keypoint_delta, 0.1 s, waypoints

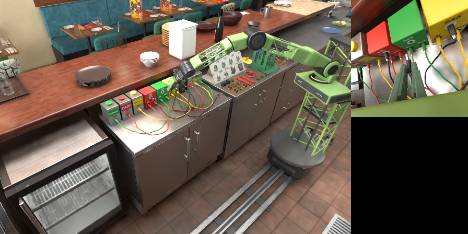R -58 899 1464, -53 81 25, 73 29 62, 12. Base. Camera 1913, -1 61 79, 100 1 0

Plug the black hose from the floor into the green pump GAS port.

R485543522510505508494498494 B500500500
